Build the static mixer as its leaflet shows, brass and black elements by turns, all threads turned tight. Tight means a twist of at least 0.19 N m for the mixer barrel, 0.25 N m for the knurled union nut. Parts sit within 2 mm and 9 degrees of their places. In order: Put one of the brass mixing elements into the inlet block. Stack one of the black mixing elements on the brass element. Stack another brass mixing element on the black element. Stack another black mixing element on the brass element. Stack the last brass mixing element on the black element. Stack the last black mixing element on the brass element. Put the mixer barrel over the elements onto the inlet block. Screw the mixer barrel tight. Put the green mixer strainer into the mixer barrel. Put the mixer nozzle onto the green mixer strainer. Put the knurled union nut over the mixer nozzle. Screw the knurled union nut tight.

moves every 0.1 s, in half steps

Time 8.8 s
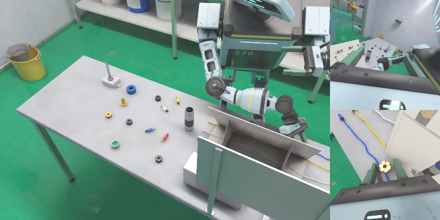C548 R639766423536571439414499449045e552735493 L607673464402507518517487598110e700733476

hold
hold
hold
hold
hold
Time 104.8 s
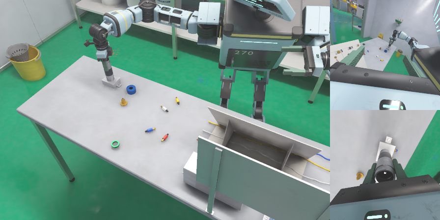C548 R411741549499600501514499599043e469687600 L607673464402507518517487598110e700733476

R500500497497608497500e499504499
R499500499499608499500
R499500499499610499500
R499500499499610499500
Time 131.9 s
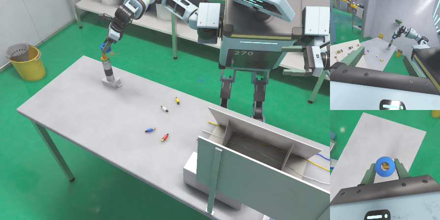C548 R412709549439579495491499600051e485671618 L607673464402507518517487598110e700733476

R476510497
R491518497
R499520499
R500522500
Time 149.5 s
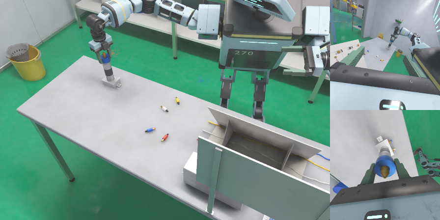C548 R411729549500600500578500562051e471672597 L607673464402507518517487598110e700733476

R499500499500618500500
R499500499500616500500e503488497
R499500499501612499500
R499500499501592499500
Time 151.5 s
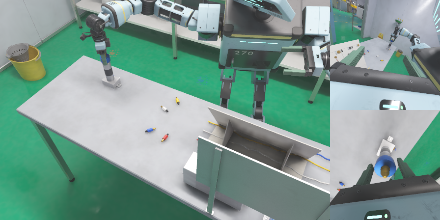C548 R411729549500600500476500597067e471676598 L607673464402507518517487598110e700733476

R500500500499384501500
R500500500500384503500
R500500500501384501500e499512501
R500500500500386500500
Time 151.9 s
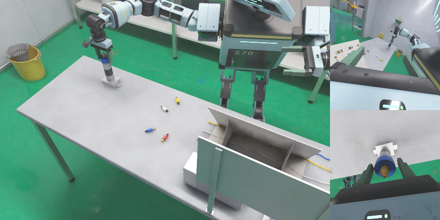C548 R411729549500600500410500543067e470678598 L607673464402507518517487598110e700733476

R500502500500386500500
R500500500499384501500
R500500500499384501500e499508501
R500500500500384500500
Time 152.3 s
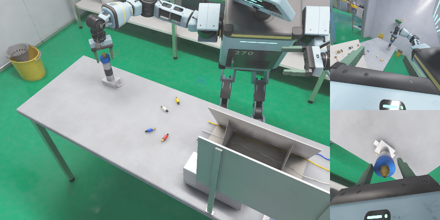C548 R410729549500600500409500458067e470679598 L607673464402507518517487598110e700733476

R500500500500388500500
R500500500499406501500
R500500500499432501474e499506501
R500500500500462500500
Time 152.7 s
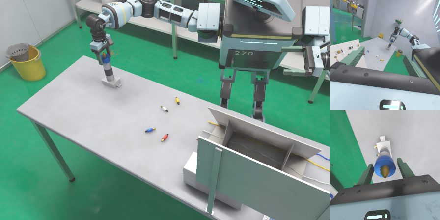C548 R411729549500600500458499409058e470680598 L607673464402507518517487598110e700733476

R500500500
hold
hold
R500500500501528499500
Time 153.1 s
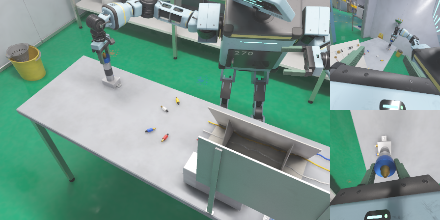C548 R411729549500600500463500407051e470680598 L607673464402507518517487598110e700733476

R500500500501558499500
R500500500501586499500e500500500
R500500500501604499500
R500500500501612499500
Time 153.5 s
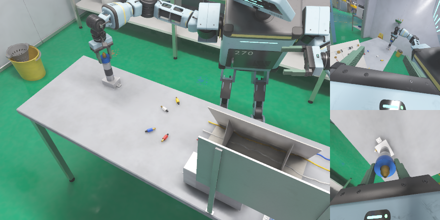C548 R411729549499600500417499445051e470679598 L607673464402507518517487598110e700733476

R500500500501614499500
R500500500500616497500e498498496
R500500500500616497500
R500500500500616497500
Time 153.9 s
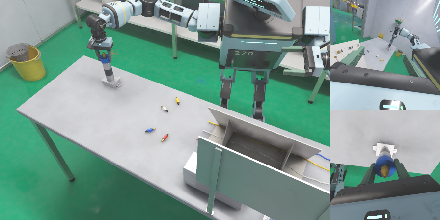C548 R411729549499600500404499528051e471678598 L607673464402507518517487598110e700733476

R500500500500616497500e498496496
R500500500500616497500
R500500500498616496500
R499500499499616499500
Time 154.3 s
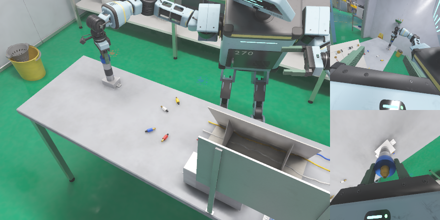C548 R411729549500600501460499592051e471676597 L607673464402507518517487598110e700733476

R499500499499616499500e501494499
R499500499499616499500
R499500499499614499500
R499500499500614500500e503492500
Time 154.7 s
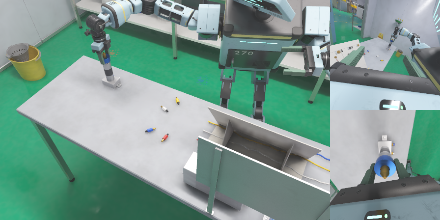C548 R411729549500600500545500589051e471674597 L607673464402507518517487598110e700733476

R499500499500616500500
R499500499500616500500
R499500499500616500500e503488497
R499500499500614500500
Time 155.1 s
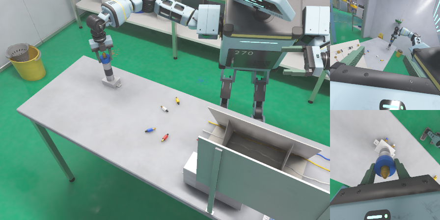C548 R411729549500600500597500522051e472671596 L607673464402507518517487598110e700733476

R499500499501612499500
R499498499500594497500e503490494
R499498499499570499516
R499498499499540499500
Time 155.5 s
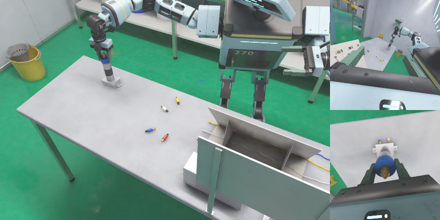C548 R411729549499600500589501454054e472668596 L607673464402507518517487598110e700733476

R500500500499510499500
R503502500500474500500
R501500499500444500500
R500500500500416500500e496518504
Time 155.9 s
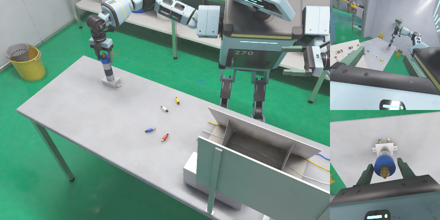C548 R411729549500600500595500468067e472669596 L607673464402507518517487598110e700733476

R500500500500396500500
R500500500500386500500
R500500500500384500500
R500500500499384501500e497516506
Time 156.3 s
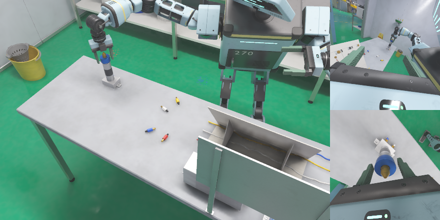C548 R411729549501600500587500548067e471672596 L607673464402507518517487598110e700733476

R499500501499384501500
R501500501501384501500
R501500501500386503500
R500500500499384501500e496514504
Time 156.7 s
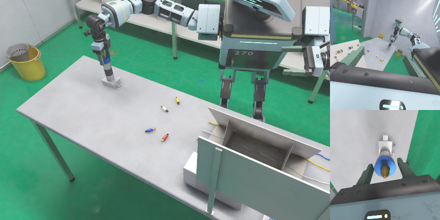C548 R411729549500600500519500598067e471674597 L607673464402507518517487598110e700733476

R500500500500384500500
R500502500500384500500
R500502500499384501500
R500500500499386501500e497514503
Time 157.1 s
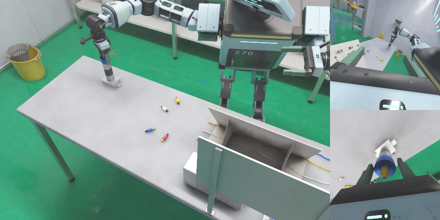C548 R411729549500600500436500577067e471676598 L607673464402507518517487598110e700733476

R500498500499384501500
R500500500500384500500
R500500500501384501500
R500500500499384501500e499510501
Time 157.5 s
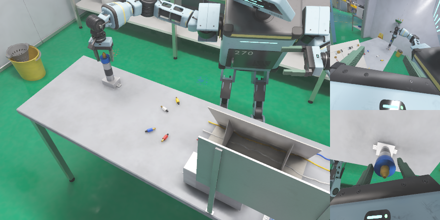C548 R411729549500600501400500500067e470678598 L607673464402507518517487598110e700733476

R500500500499384501500
R500500500500384500500
R500500500500388500500
R500500500500406500500e497510500
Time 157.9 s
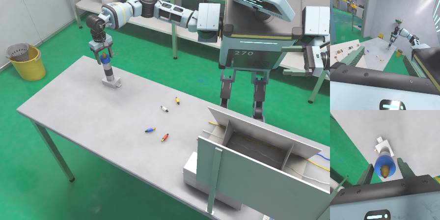C548 R411729549500600500436500423067e470680598 L607673464402507518517487598110e700733476

R500500500500430500474
R500500500500464500500
hold
R500500500
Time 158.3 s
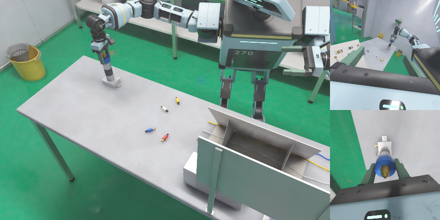C548 R411729549500600500464500407051e470681598 L607673464402507518517487598110e700733476

hold
hold
R500500500500526500500
R500500500500554500500
R500500500500582500500
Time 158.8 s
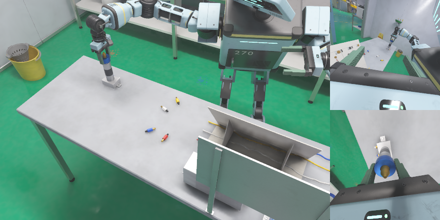C548 R411729549500600500446500416051e470680598 L607673464402507518517487598110e700733476

R500500500500602500500e500498500
R500500500501610499500
R500500500501610499500
R500500500501612499500
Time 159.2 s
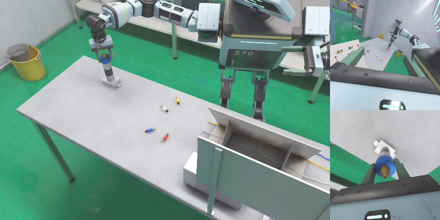C548 R411729549499600500402499480051e470679598 L607673464402507518517487598110e700733476

R500500500500612497500e500496497
R500500500500612497500
R500500500500610497500
R500500500500612497500e498496496
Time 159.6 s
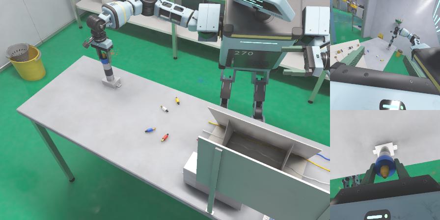C548 R411729549499600500420499560051e471677598 L607673464402507518517487598110e700733476

R500500500500612497500
R500500500498612496500
R500500500497612497500e499498499
R499500499499612499500
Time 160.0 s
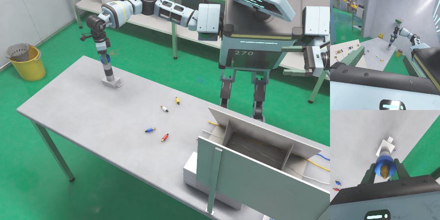C548 R411729549499600501492499600051e471676598 L607673464402507518517487598110e700733476

R499500499499612499500
R499500499499612499500
R499500499499612499500
R499500499499612499500e501494499
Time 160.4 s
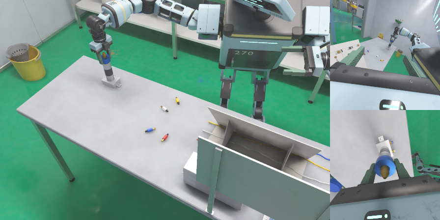C548 R411729549500600501569500572051e471673597 L607673464402507518517487598110e700733476

R499500499499608499500
R499500499499594499500
R499500499500574500500
R499500499500540500500
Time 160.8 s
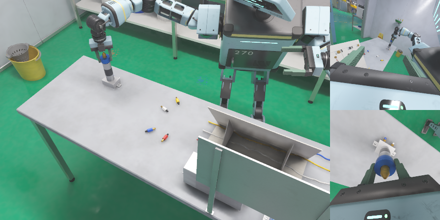C548 R411729549500600500599500514051e472671596 L607673464402507518517487598110e700733476

R500500500500516500500
hold
hold
R500500500500506500523
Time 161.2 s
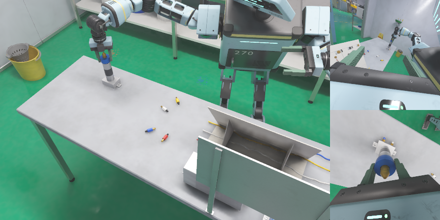C548 R411729549500600500600500509051e472671596 L607673464402507518517487598110e700733476

hold
hold
hold
hold
hold
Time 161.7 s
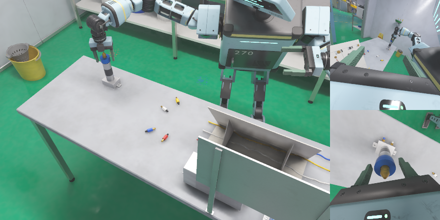C548 R411729549500600500600500507074e472670596 L607673464402507518517487598110e700733476

R500478500
R500454500e500496497
R500440500
R501438501
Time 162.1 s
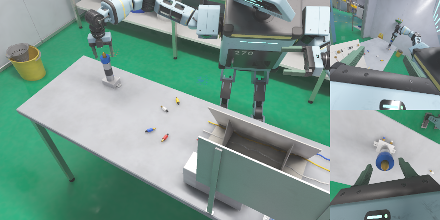C548 R411721549500600500600500507074e472669596 L607673464402507518517487598110e700733476

R504450501501494501500
R510468498502488504500
R523476496502476510500
R535474497503460517500
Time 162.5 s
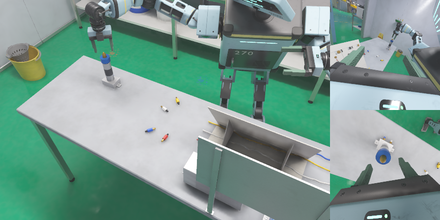C548 R413713549496600501599504517074e474665598 L607673464402507518517487598110e700733476

R547470497505444524500e534478551
R555466494511430529500e540480557
R553466492517422535500e543480554
R548468495523420537500e544482549
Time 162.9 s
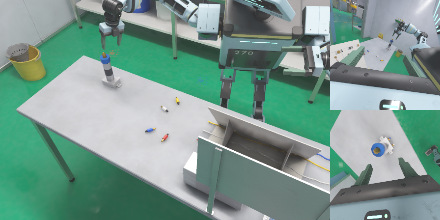C548 R424705548473596501575520563074e483660609 L607673464402507518517487598110e700733476

R538476497530424539500
R528484499534428540500
R514494502537442534500e525492520
R502504504535458530500e503514514
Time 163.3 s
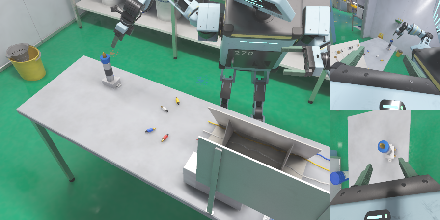C548 R431702547446584503526513596074e491657617 L607673464402507518517487598110e700733476

R494510503528472520500
R492512503520482513500
hold
hold
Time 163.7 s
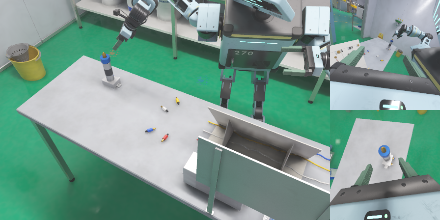C548 R430704548436577506510500600074e491658617 L607673464402507518517487598110e700733476

R500500500500500500500
hold
hold
hold
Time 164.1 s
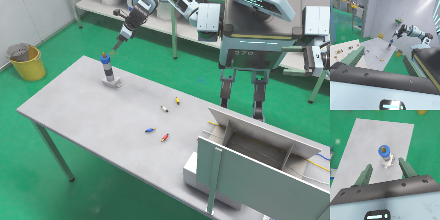C548 R430704548436577506510500600074e491658617 L607673464402507518517487598110e700733476

hold
hold
hold
hold
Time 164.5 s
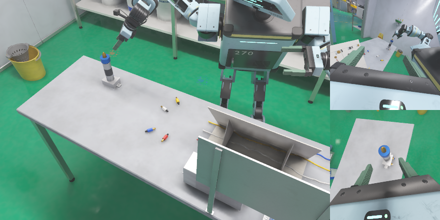C548 R430704548436577506510500600074e491658617 L607673464402507518517487598110e700733476

done
